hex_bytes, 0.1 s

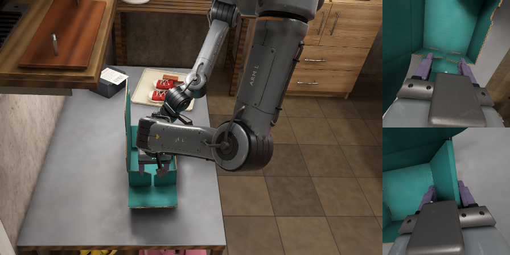R -72 937 990, -42 91 -4, -10 0 100, 56. L -49 878 795, -2 98 21, 99 0 10, 63. Base. Camera 964, 5 66 75, 100 -8 0

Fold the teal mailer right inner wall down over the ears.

8158337F17FD8077E3D43800800800800800800529800800800
